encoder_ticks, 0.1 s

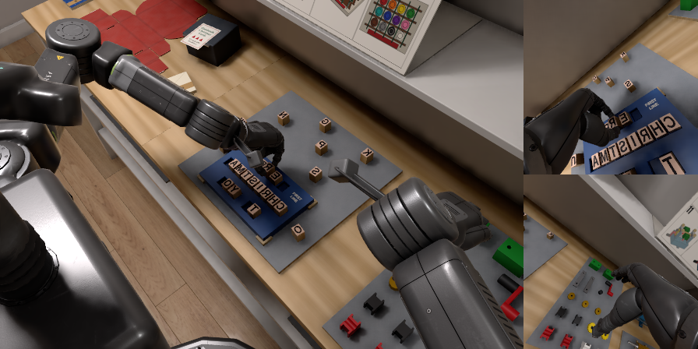R joints 131 58 -111 128 -103 74 -109, 434 -211 1032, 0 0 -100, 100 0 0, 96, tips 15 -12 123, 21 106 124, 4 106 125, -13 107 122, -28 104 102. L joints 90 53 -104 124 41 -70 85, 450 182 835, -2 0 -100, -100 -1 2, 8, tips 15 -30 125, 15 -62 126, 6 -45 63, -10 -43 55, -22 -42 51. Torso joints 250. Base. Camera 115 -338 1612, 32 52 -79, 77 -63 -11
3544,2714,783,3504,872,2885,812,96,15,-12,123,21,106,124,4,106,125,-13,107,122,-28,104,102,3068,2647,868,3460,2512,1247,3010,8,15,-30,125,15,-62,126,6,-45,63,-10,-43,55,-22,-42,51,250,0,0,2048

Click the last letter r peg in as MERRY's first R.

3543,2713,783,3504,872,2884,812,96,15,-12,123,21,106,124,4,106,125,-13,107,122,-28,104,102,3062,2646,867,3458,2505,1250,3012,0,16,-40,122,17,-52,123,6,-45,63,-10,-44,55,-22,-42,51,250,0,0,2048
